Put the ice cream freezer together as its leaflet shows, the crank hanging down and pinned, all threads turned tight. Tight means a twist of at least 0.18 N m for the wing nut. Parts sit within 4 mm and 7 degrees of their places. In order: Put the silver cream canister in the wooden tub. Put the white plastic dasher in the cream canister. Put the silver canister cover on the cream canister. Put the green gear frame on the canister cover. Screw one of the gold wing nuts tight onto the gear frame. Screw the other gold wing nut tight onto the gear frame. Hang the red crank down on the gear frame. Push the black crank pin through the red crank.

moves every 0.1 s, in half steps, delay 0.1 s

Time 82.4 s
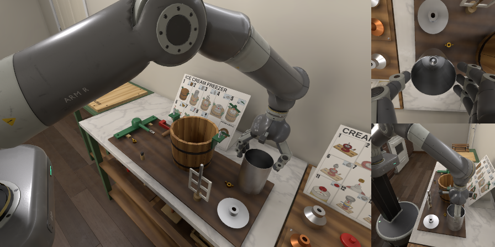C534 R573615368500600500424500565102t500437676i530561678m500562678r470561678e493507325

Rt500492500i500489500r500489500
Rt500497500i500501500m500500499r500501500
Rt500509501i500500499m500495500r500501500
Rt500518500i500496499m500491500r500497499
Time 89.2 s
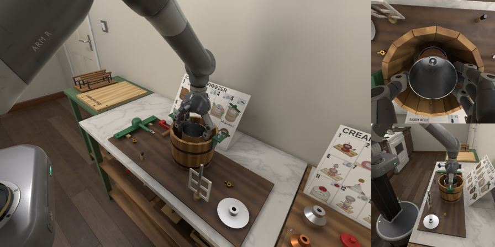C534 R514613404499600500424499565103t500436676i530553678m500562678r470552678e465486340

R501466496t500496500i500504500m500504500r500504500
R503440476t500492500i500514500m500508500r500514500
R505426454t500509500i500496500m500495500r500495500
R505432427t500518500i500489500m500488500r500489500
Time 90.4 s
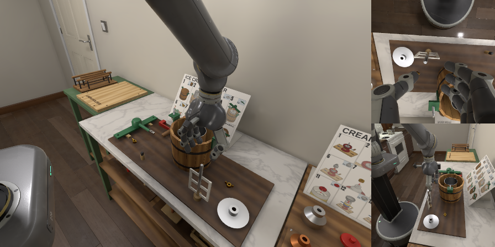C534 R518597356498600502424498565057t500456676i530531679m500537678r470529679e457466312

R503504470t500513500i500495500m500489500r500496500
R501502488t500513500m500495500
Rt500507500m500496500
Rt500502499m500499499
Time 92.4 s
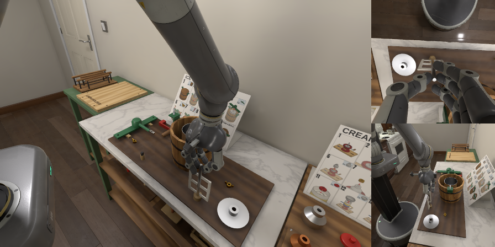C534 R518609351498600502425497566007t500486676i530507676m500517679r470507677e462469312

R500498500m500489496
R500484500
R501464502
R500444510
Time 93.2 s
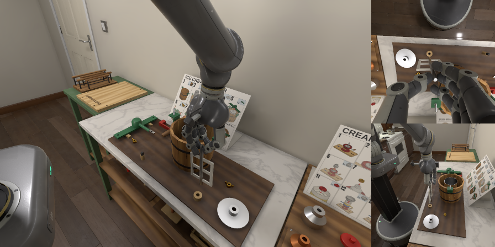C534 R518590356497600503425496566006t500487675i530505676m500517679r470504676e455464309

R496394552503500505500
R495398556503500505500
R496404563
R496432581501500504500e507510532
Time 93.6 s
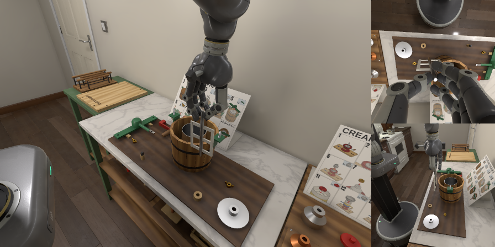C534 R517566368495600505425493565006t500487675i530505676m500517679r470504676e449462308

R495462601503500505500
R495500612503500505500
R492530605
R493548583503500503500
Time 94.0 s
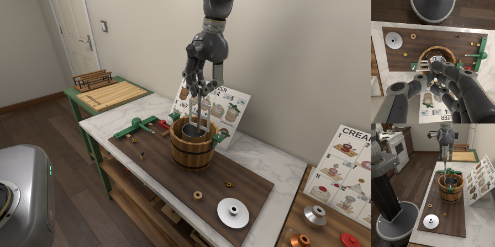C534 R516562393491599506425490565006t500487675i530505676m500517679r470504676e455468320

R497552559
R500540535
R497524520
R498510510
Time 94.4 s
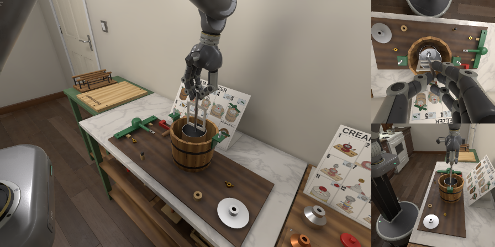C534 R515571403490599507425488565006t500487675i530505676m500517679r470504676e460474327

hold
hold
Rt500508497m500488496
R500500500
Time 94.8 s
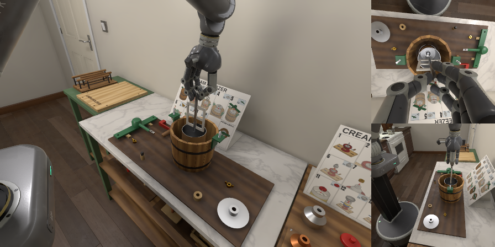C534 R515571403491599507425488565006t500487675i530505676m500517679r470504676e460474327

R500508500
R498518500
R498524500
R500528500
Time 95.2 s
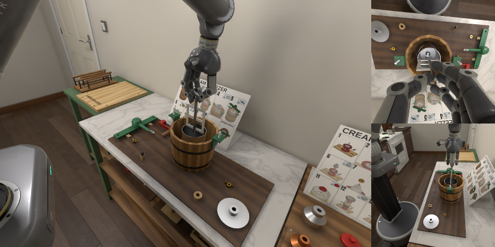C534 R515574403491599507425488565006t500487675i530505676m500517679r470504676e460474327

R502544500
R502562499501500502500m500487495
R502580499
R503588497501502502500
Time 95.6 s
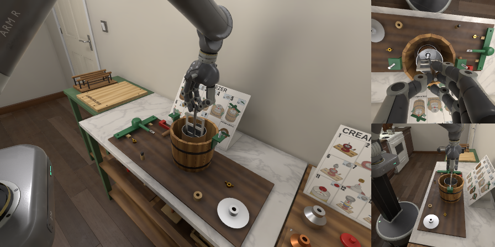C534 R515588403489599508425487565006t500487675i530505676m500517679r470504676e464478330

R503574497
R503556497502500500500
R500540498
R500530500
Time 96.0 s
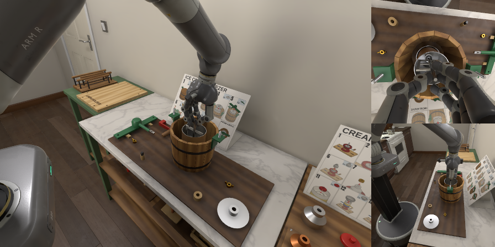C534 R516601403488599508426486565006t500487675i530505676m500517679r470504676e468482332

R500520500
R500510500
hold
hold
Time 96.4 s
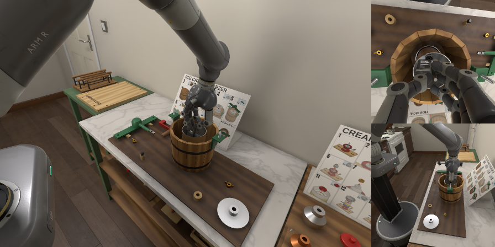C534 R516605403489599508426486565006t500487675i530505676m500517679r470504676e470484333

hold
R500500500t500504499m500493498
Rt500499500m500499500
Rt500499500i500502500m500502500r500502500
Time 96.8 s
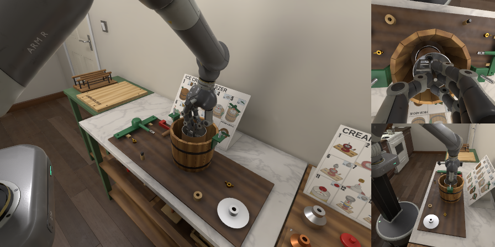C534 R516605403489599509426486565007t500487676i530505676m500518679r470504676e470484333

R500498498t500497500i500503500m500503500r500503500
R500486498t500496499i500505500m500504499r500505500
R501468494t500500499i500501500m500499500r500501500
R513452470t500492500i500511501m500506499r500512501
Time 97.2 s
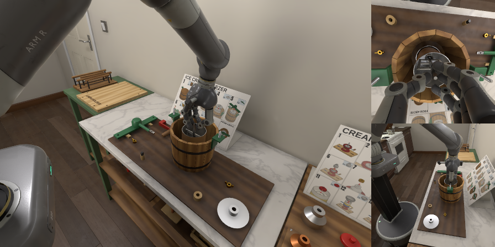C534 R516603403489599509426486565014t500484675i530508676m500521679r470508676e469484332

R528446443499500498500t500484501i500518502m500514500r500518502
R541454419497500497500t500482501i500522502m500515500r500518502
R548468408497500497500i500516501m500508499r500516501e491474459
R549482403497500497500t500493500
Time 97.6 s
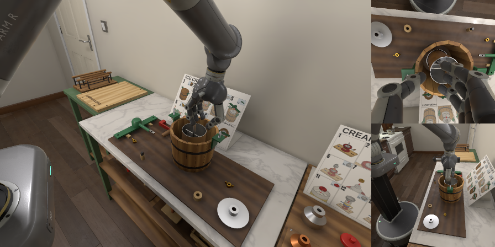C534 R523592389491599507425488565041t500469676i530527678m500534679r470525678e467477324

R550494401497500497500i500504500m500499500
R552514401497500497500t500498500
R549534405495500497500
R542554415495500495500
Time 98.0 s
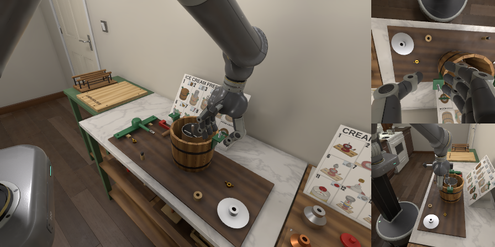C534 R535594364494600505425492566045t500465676i530533678m500534678r470533678e469474314

R536572424497500495500
R534584434497500495500
R531590439497500495500
R527592445497500495500
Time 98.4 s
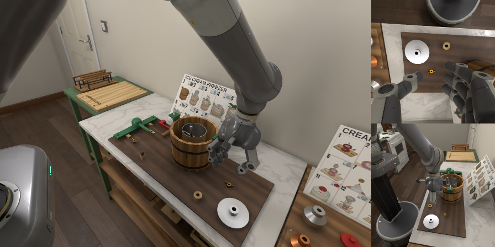C534 R543612348496600503425496566045t500464676i530533678m500533678r470533678e478480311

R527588447497500495500
R523576454497500495500
R519560463
R512542476499500496500
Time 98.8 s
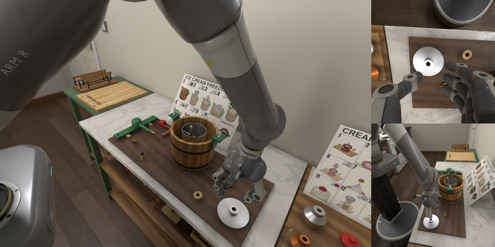C534 R548630338498600501425498566045t500464676i530533678m500533678r470533678e486489310

R508524485
R502510492
R500502498e498500508
hold
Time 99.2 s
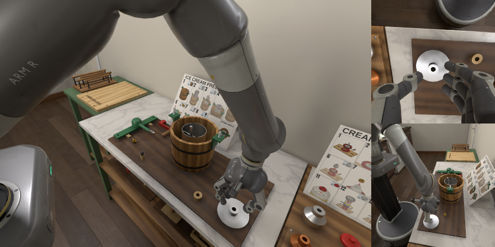C534 R549633336500600500425500566045t500464676i530533678m500533678r470533678e488491310

hold
R500512500
R500528500t500502500i500498500m500498500r500498500
R500544502t500503499i500499500r500499500
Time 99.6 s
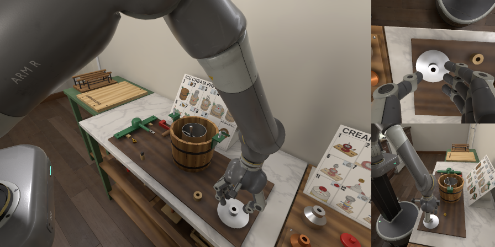C534 R549635336500600500425500566045t500464676i530533678m500533678r470533678e488491311

R500550502t500502500i500498500m500498500r500498500
R500540502t500503499i500499500m500498499r500499500
R500524500t500503500i500497500m500496500r500497500
R500512500t500511500i500490500m500489500r500490500
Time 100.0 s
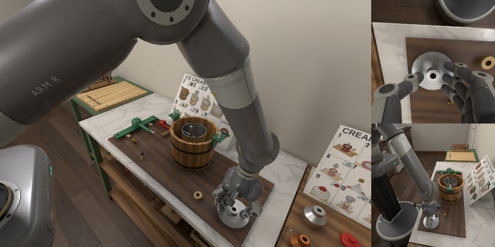C534 R549644336500600500425500566040t500467675i530531678m500531678r470531678e492497312

Rt500502500i500499500m500499500r500499500
R500500500t500505499i500498500m500498499r500498500
Rt500499500i500496500r500496500
Ri500496500m500501500r500496500
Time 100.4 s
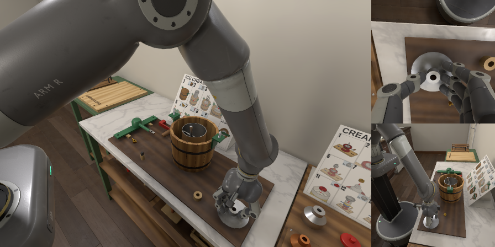C534 R549645336500600500425500566030t500472675i530527678m500526678r470527678e493498313

Ri500496500r500496500
Rt500501500i500501500m500500501r500501500
Rt500505499i500499500m500498500r500499500
Rt500506498i500499499m500497499
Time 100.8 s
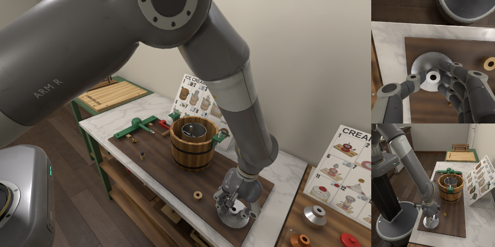C534 R549645336500600500425500566030t500473675i530523678m500526678r470523678e493498312

Rm500497499r500498499
Rt500504499i500498499m500496499
Ri500499500
Rr500499500
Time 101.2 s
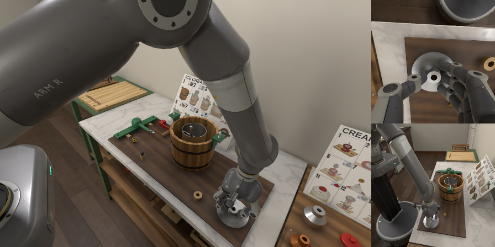C534 R549645336500600500425500566028t500475675i530521677m500527678r470521677e493498312

hold
hold
R500484500
R497466503
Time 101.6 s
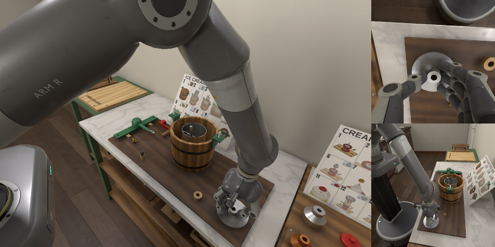C534 R549644336500600500425500566028t500475675i530521677m500527678r470521677e492498312

R492444515m500495499
R485426527
R481410539
R475402546i500499500
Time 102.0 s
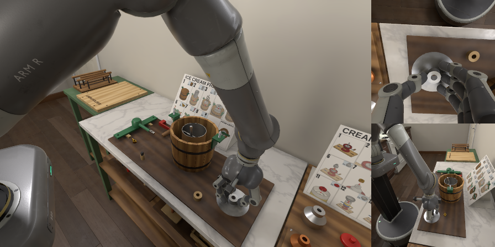C534 R547631341500600501425500566028t500475675i530521677m500527678r470521677e487491312

R475400547
R477402548
R477402548
R476400550e448464511
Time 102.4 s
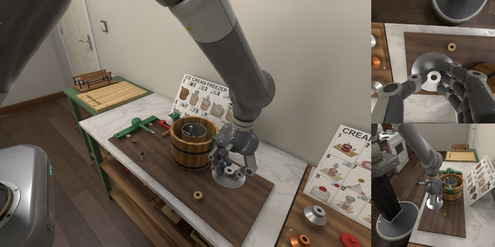C534 R541609351501600501425500566028t500475675i530520677m500527678r470521677e475479313

R473404555
R469412563
R462432573
R457456587
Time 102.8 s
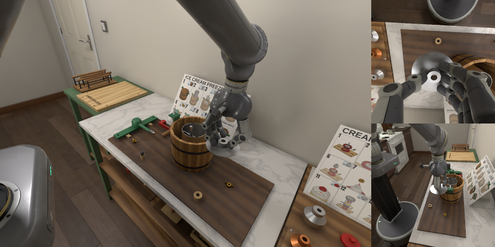C534 R535589364501600501425500566028t500475675i530520677m500527678r470521677e464471315

R451482595
R450500599
R451512597
R452520593500498500500
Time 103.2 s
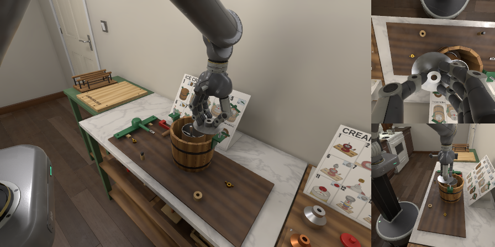C534 R524586385500600500425500566028t500475675i530520677m500527678r470521677e460472323

R457524578
R467522562
R480514541
R489508522
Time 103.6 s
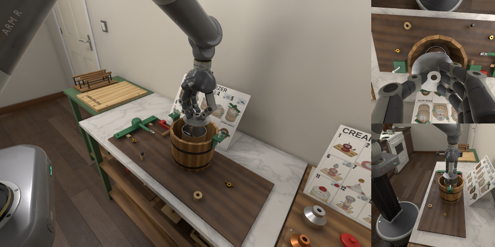C534 R516591402500600499424500565028t500475675i530520677m500527678r470521677e460477332

R496504509
R498500501
hold
hold
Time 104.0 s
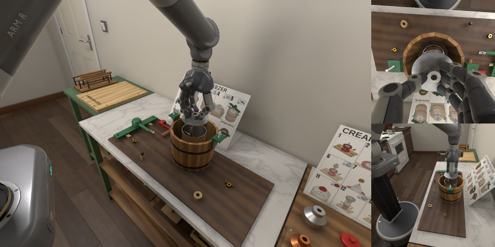C534 R515592404500600500424500565028t500475675i530520677m500527678r470521677e460478334

R500514500
R502526500
R502532500
R500530498
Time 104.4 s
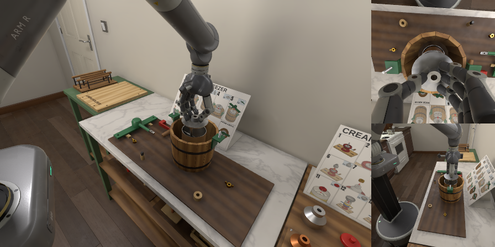C534 R515595404500600500424500565028t500475675i530520677m500527678r470521677e461479335

R499528498
R498530500
R499536498m500494499
R500546498t500504499m500496499
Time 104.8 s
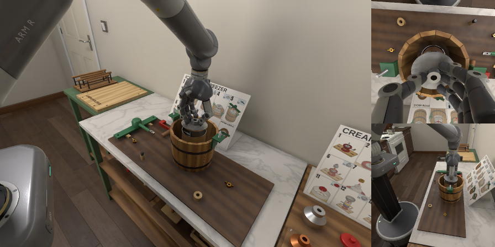C534 R515599404500600500424500565028t500475675i530519675m500526678r470521677e463481336

R499550498
R499550496
R499550494
R499550494
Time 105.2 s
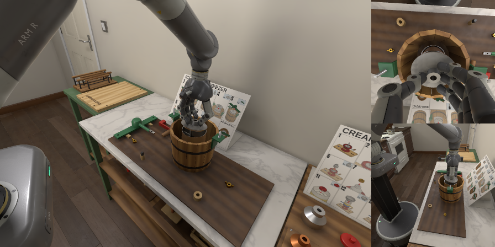C534 R515600404499600499425500566027t500474674i530516672m500525678r470521677e463483337

hold
hold
R499536494
R499520494
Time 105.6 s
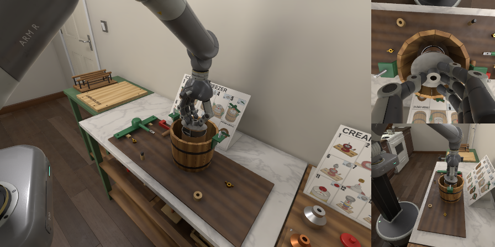C534 R515600404499600499425500566027t500474674i530516672m500525678r470521677e464483338

R497494493
R499472496
R507454506i500503502
R514450518i500501501
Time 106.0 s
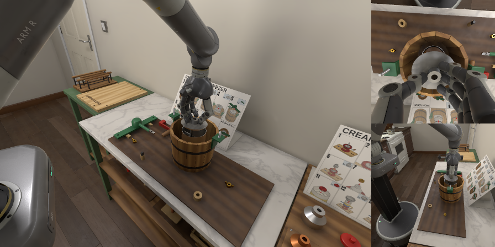C534 R515594404500600500424500565027t500476675i530519677m500526678r470521677e462480335

R526468531
R532484538
R526492531m500495499
R516492518
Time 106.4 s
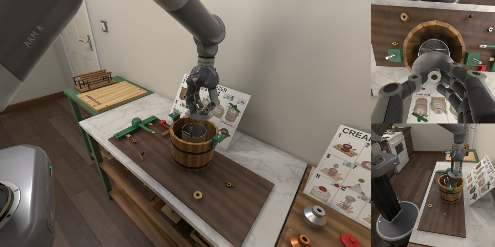C534 R521590411500600500424500565027t500476675i530520677m500526678r470521677e464483338

Rr500499500
R501500502
hold
hold
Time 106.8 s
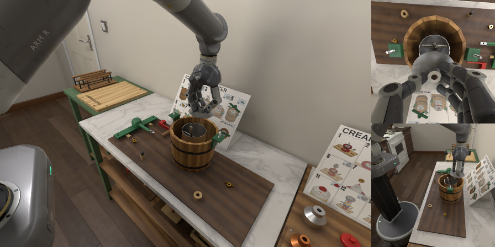C534 R522589412500600500424500565027t500476675i530520677m500526678r470520677e465486339

R491502488502500500500e490484491
R480504473506500499500e482468479
R469506458509500498500
R461510446511502498500
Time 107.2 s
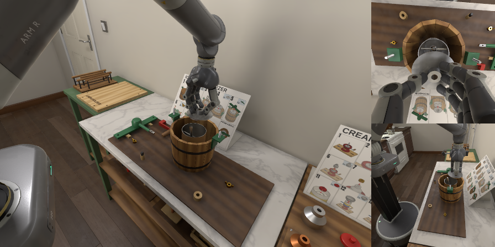C534 R519590408500600503424498565027t500476675i530520677m500526678r470520677e463482337

R462514450508502500500
R470516460506500499500
R483522477
R492526490502500500500
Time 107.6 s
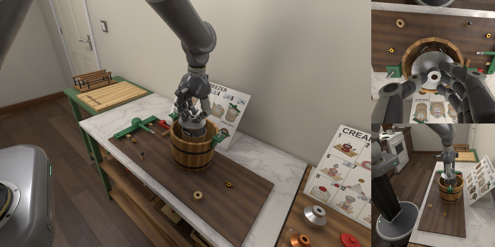C534 R512593399502600509425495565027t500476675i530520677m500526678r470520677e458473328

R499524498
R500518500
R500514500
R500512500
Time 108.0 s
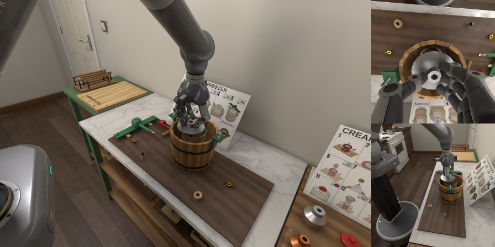C534 R511598398501600510425495565027t500476675i530520677m500526678r470520677e459474328

R502510500
R500510500
R500506500
hold
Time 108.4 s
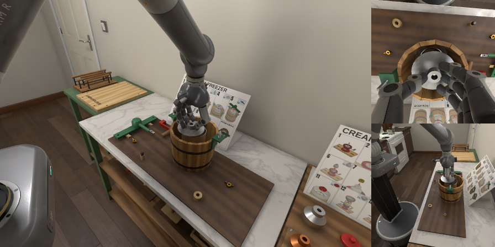C534 R511601398501600510425495565027t500476675i530520677m500526678r470520677e460475329

hold
hold
R504500507
R511502515
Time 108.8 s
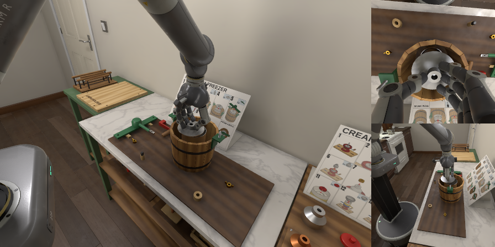C534 R512601399501600510425495565027t500476675i530520677m500526678r470520677e460475329

R514504518
R514506518
R511510515
R508512510
